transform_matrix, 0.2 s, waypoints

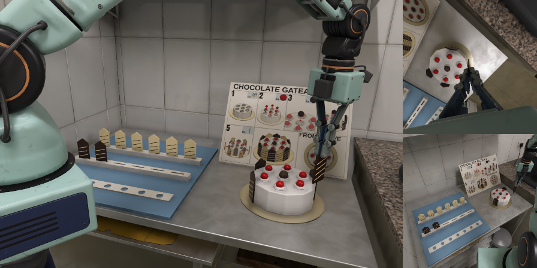R 622 -151 990, 1 1 -100, -6 -100 -1, 3. Base. Camera -16 -477 1251, 60 73 -33, 78 -63 2
matrix: 0.998 -0.061 0.007 0.622 -0.061 -0.998 0.015 -0.151 0.006 -0.015 -1.000 0.990; gripper: 0.003
base: 0.000 0.000 0.000

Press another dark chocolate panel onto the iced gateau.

matrix: 0.998 -0.063 0.010 0.621 -0.063 -0.998 0.010 -0.150 0.009 -0.011 -1.000 0.991; gripper: 0.000
